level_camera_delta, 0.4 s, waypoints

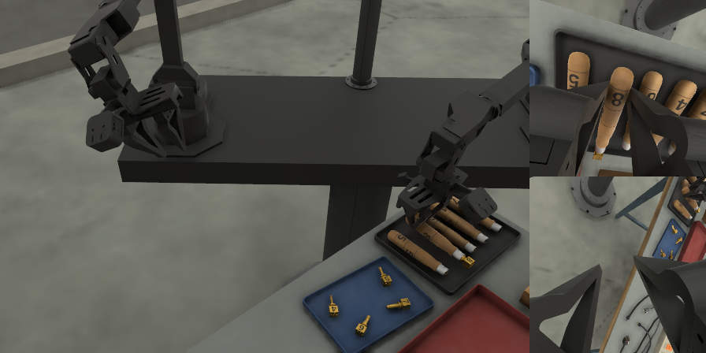R -157 497 684, 46 89 4, 88 -44 -19, 38. L 296 687 703, -3 100 5, 79 -1 62, 21. Camera 722, 0 63 78, 100 0 0

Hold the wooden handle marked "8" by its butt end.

R576504478503506489500 L495453501500514515490
